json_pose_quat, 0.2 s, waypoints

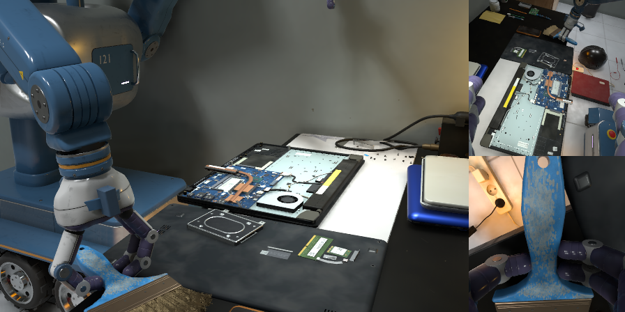R 580 -551 18, 12 3 -99, 36 93 7, 22, tips 0 -22 129, 12 17 130, -12 18 131. L 614 52 364, 9 -82 -57, -98 -18 11, 126, tips 0 75 145, 12 -74 147, -12 -74 147. Camera 936 -958 349, -40 86 -31, 91 42 -1
{"right": {"position": [0.580, -0.551, 0.018], "rotation": [0.059, 0.183, 0.981, 0.024], "gripper": 0.022, "thumb": [0.000, -0.022, 0.129], "index": [0.012, 0.017, 0.130], "middle": [-0.012, 0.018, 0.131]}, "left": {"position": [0.614, 0.052, 0.364], "rotation": [0.332, 0.697, -0.548, 0.323], "gripper": 0.126, "thumb": [0.000, 0.075, 0.145], "index": [0.012, -0.074, 0.147], "middle": [-0.012, -0.074, 0.147]}}

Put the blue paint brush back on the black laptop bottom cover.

{"right": {"position": [0.579, -0.523, 0.032], "gripper": 0.007, "thumb": [0.000, -0.007, 0.121], "index": [0.012, 0.005, 0.124], "middle": [-0.012, 0.005, 0.124]}, "left": {"position": [0.613, 0.052, 0.364], "rotation": [0.332, 0.697, -0.548, 0.324]}}
